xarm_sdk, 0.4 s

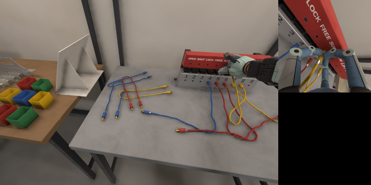R 679 -152 1034, 90 -1 -43, 21 -86 46, 8, tips 0 -16 133, 3 2 126, -13 10 133. Base. Camera 92 222 1318, 75 11 -66, 14 -99 0
arm.set_servo_cartesian([679.1, -151.8, 1033.8, 133.5, -50.9, 53.1])
arm.set_gripper_position(46)
arm.move_thumb(0.0, -15.5, 132.8)
arm.move_index(3.2, 1.8, 126.2)
arm.move_middle(-12.9, 10.0, 133.1)
base.move(0.0, 0.0, 0.0)

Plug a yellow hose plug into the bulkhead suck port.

arm.set_servo_cartesian([671.6, -151.9, 1034.7, 133.4, -50.9, 53.2])
arm.set_gripper_position(34)
arm.move_thumb(0.0, -14.5, 133.0)
arm.move_index(2.2, 1.8, 126.2)
arm.move_middle(-11.8, 10.0, 133.2)
